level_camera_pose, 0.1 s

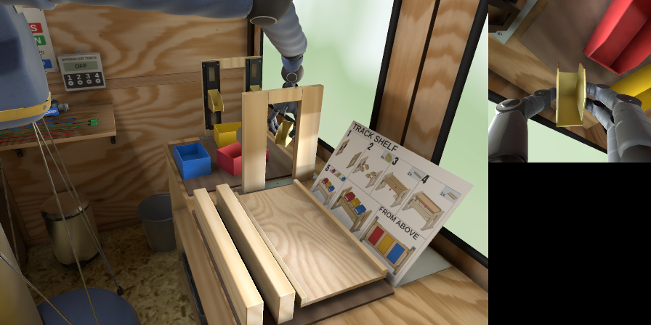R 163 530 1238, -2 96 28, -91 -13 39, 40, tips 0 -32 176, 15 31 178, -15 31 178. Base. Camera 661, 0 48 88, 100 0 0
R541633560498596528409487539040t500500500i500500500m500500500 B500500500

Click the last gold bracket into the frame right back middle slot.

R541631558506596528422487561025t500532487i500475492m500473491
